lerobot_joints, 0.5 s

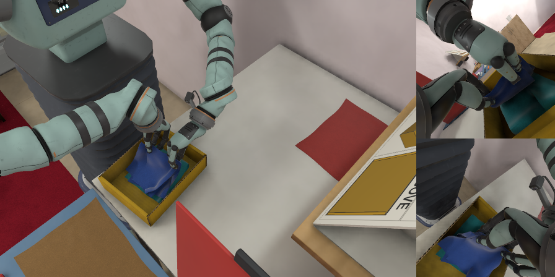R joints 65 41 -80 111 90 -78 17, 347 -64 82, -1 -40 -92, 1 92 -40, 1, tips 12 29 105, 19 41 105, 3 43 106. L joints 37 22 -46 88 96 -55 -36, 419 -59 81, 2 -40 -92, -6 92 -40, 1, tips 13 -28 105, 16 -41 105, 4 -43 106. Torso joints 314. Base. Camera 773 -317 780, -40 43 -81, 74 67 -1
{"right_j1.pos": 65.2, "right_j2.pos": 40.9, "right_j3.pos": -80.3, "right_j4.pos": 111.4, "right_j5.pos": 90.3, "right_j6.pos": -78.3, "right_j7.pos": 17.4, "right_grip.pos": 1, "right_thumb_x.pos": 11.8, "right_thumb_y.pos": 28.9, "right_thumb_z.pos": 104.8, "right_index_x.pos": 19.1, "right_index_y.pos": 40.7, "right_index_z.pos": 105.1, "right_middle_x.pos": 3.4, "right_middle_y.pos": 43.4, "right_middle_z.pos": 105.9, "left_j1.pos": 37.2, "left_j2.pos": 22.1, "left_j3.pos": -46.2, "left_j4.pos": 87.6, "left_j5.pos": 96.2, "left_j6.pos": -55.4, "left_j7.pos": -35.9, "left_grip.pos": 1, "left_thumb_x.pos": 12.8, "left_thumb_y.pos": -28.5, "left_thumb_z.pos": 104.8, "left_index_x.pos": 16.5, "left_index_y.pos": -41.5, "left_index_z.pos": 105.0, "left_middle_x.pos": 4.1, "left_middle_y.pos": -42.7, "left_middle_z.pos": 106.1, "t1.pos": 314.2, "forward.pos": 0.0, "left.pos": 0.0, "turn_left.pos": 0.0}

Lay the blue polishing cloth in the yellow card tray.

{"right_j1.pos": 60.7, "right_j2.pos": 41.3, "right_j3.pos": -78.4, "right_j4.pos": 110.8, "right_j5.pos": 85.9, "right_j6.pos": -72.5, "right_j7.pos": 12.7, "right_grip.pos": 0, "right_thumb_x.pos": 13.6, "right_thumb_y.pos": 45.0, "right_thumb_z.pos": 99.5, "right_index_x.pos": 16.2, "right_index_y.pos": 29.8, "right_index_z.pos": 100.1, "right_middle_x.pos": 3.8, "right_middle_y.pos": 38.0, "right_middle_z.pos": 103.3, "left_j1.pos": 38.7, "left_j2.pos": 22.9, "left_j3.pos": -48.5, "left_j4.pos": 87.2, "left_j5.pos": 92.7, "left_j6.pos": -57.0, "left_j7.pos": -31.3, "left_grip.pos": 0, "left_thumb_x.pos": 14.3, "left_thumb_y.pos": -43.7, "left_thumb_z.pos": 100.0, "left_index_x.pos": 16.2, "left_index_y.pos": -30.2, "left_index_z.pos": 99.9, "left_middle_x.pos": 4.2, "left_middle_y.pos": -35.6, "left_middle_z.pos": 102.2, "t1.pos": 314.2, "forward.pos": 0.2, "left.pos": 0.0, "turn_left.pos": 0.0}
